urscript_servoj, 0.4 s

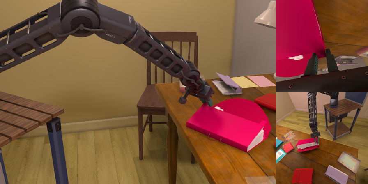R joints -24 61 32 77 -11 14 -31, 817 647 76, 17 61 -77, -96 27 0, 21. Camera 1287 -644 689, -50 78 -38, 85 53 -4
servoj([-0.4256, 1.0689, 0.5554, 1.3379, -0.1923, 0.2524, -0.5453])
rq_move(207)

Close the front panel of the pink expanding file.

servoj([-0.5473, 1.0518, 0.3880, 1.2834, -0.1371, 0.2102, -0.3786])
rq_move(212)
